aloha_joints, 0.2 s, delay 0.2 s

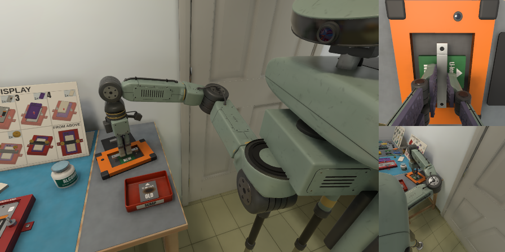R joints 80 105 -78 97 106 -100 -12, 662 -251 48, 0 0 -100, 52 -85 0, 13. Torso joints 527. Base. Camera 428 306 495, -3 -85 -52, -100 2 1
[1.404, 1.830, -1.360, 1.689, 1.855, -1.743, -0.211, 0.11, 0.527, 0.000, 0.000, 0.000]

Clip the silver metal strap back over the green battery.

[1.406, 1.804, -1.379, 1.708, 1.830, -1.726, -0.205, 0.19, 0.527, 0.000, 0.000, 0.000]
